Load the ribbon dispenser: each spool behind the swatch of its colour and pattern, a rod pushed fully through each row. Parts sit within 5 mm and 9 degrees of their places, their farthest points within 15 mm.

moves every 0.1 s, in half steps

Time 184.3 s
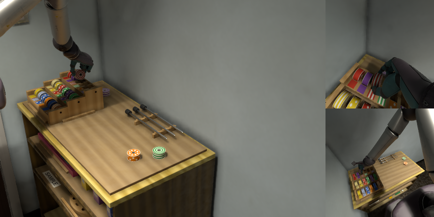C527 R409660643473592528575501566027t515517624i515573625m507544566r490542558l478541553e414544554

hold
hold
hold
R500508498500502498500
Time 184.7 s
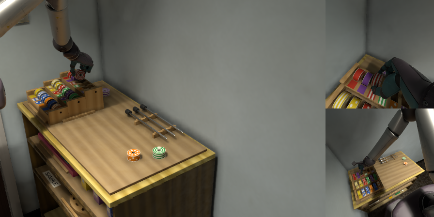C527 R409660644473592529576501565027t516517624i515573625m507544566r490542558l478541553e415545554

R498518500497504497500
R497518503
R495514505500502500500
R498514500505502505500t499507500
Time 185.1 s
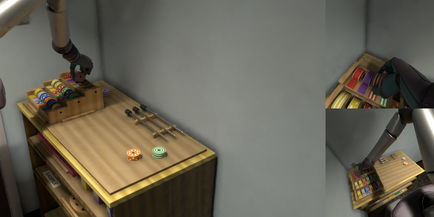C527 R408663644475592529577501564027t516517624i515573625m507544566r490542558l478541553e415547556

R501516494513500509500
R507518488522500515500
R509516485528500520500
R509518485525502519500
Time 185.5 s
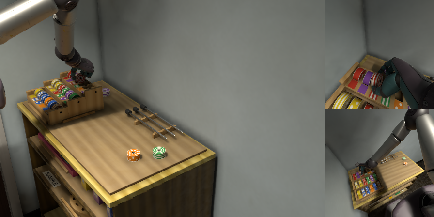C527 R408665644467586538577501564027t517517625i516573626m507544566r490542558l478541553e424557548

R507520488517502512500
R504520493
hold
R501510496t496508499
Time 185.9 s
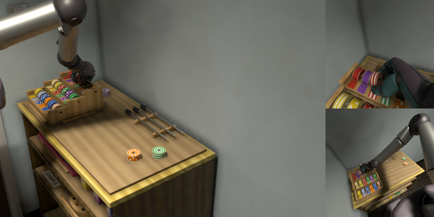C527 R409667643464583543577500564027t518516625i516573625m507544566r490542558l478541553e430566541

hold
R501506496500500500500
hold
Rt495508499
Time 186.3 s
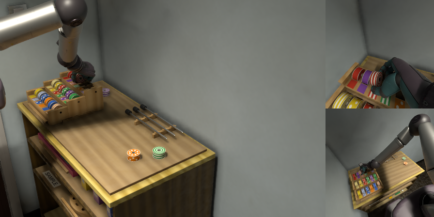C527 R409667643464583543577500564027t518516625i516573625m507544566r490542558l478541553e430567540

R501502498
R501490498
R501478498
R503466497
R501460498t498506499i501494499
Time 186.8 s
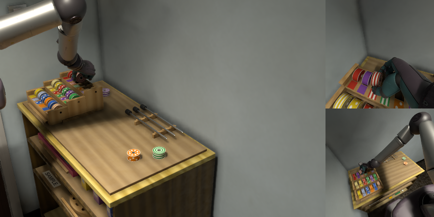C527 R409665643464583543577500564027t514516625i515573626m507544566r490542558l478541553e429564540

R500468498m500500501r500500501l501499501
hold
R498492499t501506499i500495499r500500501
Rm500499501r500500501l500500501
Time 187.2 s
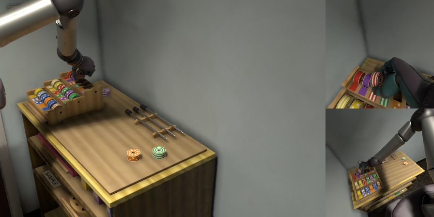C527 R409661643464583543577500564028t513516624i515573625m507544567r490541559l479540554e428560540

hold
hold
R499484496t502507499i501493499
R499468496t502508499i501492499m500500499r500500499l500500499
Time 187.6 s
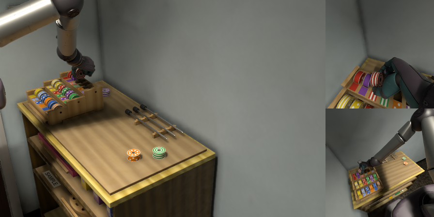C527 R409661643464583543577500564027t514516624i515573625m507544568r490541560l478540555e428559540

R498450499495500495500
R499440496489500490500m500501499
R500448482484500485500r500501499
R503462460479502482500
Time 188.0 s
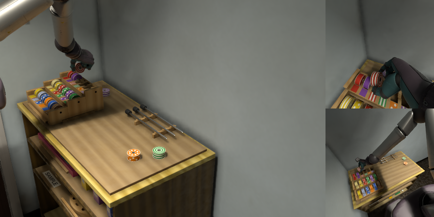C527 R409653642468586539577500564027t515516624i515573625m507544566r490541559l478540554e421546543

R508480430474502480500e426410516
R514494406469502475500
R518504382464502470500
R521510369461502468500
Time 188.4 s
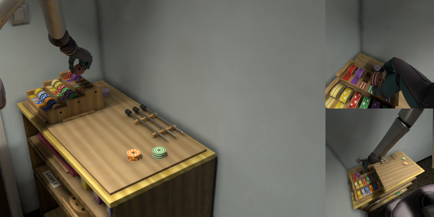C527 R412652629479594526578500563027t515516624i515573625m507544566r490542559l478540554e409532545

R521516361461502466500
R522520356459502467500
R520524355458502465500e454472515
R520528357458504465500
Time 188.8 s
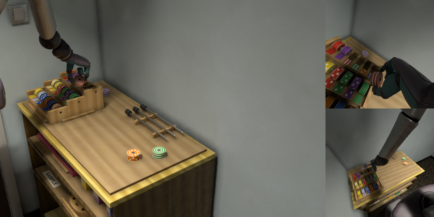C527 R416655606498600505578499562027t515516624i515573625m507544566r490542559l478540554e398524547

R519532359458502465500
R520538365458502465500
R516544374459502467500
R515548387461502468500
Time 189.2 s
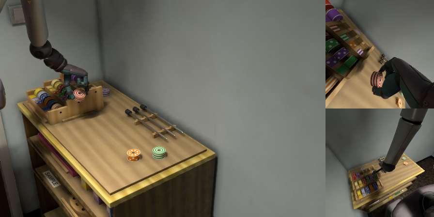C527 R420660584516597483579498561027t515516624i515573625m507544566r490542559l478540554e397525551

R512554406464502470500
R509560426467502473500e536584578
R504572450469502475500e536602588
R501580471474502478500
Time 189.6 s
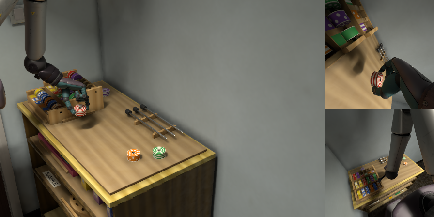C527 R422670570530589465579497561027t515516624i515573625m507544566r490542559l478540554e402537563

R499582486477502481500
R497578495482502484500
R498568499485500487500
R498558499489500490500
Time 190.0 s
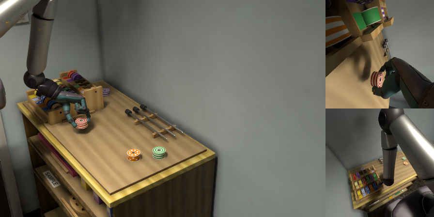C527 R422682569538581455580497560027t515516624i515573625m507544566r490542559l478540554e405555576

R498546500
R500536498
R500522498
hold
